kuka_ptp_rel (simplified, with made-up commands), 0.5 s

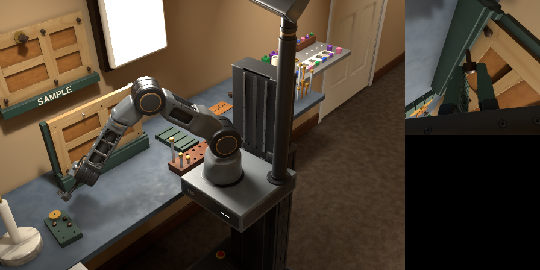R joints 28 42 101 -76 56 -1, 430 -373 964, -22 -79 -56, 58 -57 57, 14. Torso joints 542. Base. Camera 960 883 1964, -56 -61 -56, -71 70 -5

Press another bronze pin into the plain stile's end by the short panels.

PTP_REL {A1 6.21, A2 -4.09, A3 9.15, A4 -6.12, A5 -3.42, A6 24.56}
GRIP(0.0)
